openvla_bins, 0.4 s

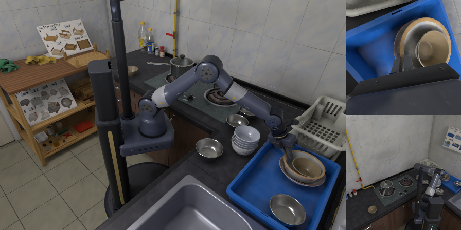R 532 183 1039, 48 78 39, 49 13 -86, 8. Base. Camera 818, 2 -81 -59

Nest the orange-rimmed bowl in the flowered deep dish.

128 128 129 130 127 129 53 128 128 128
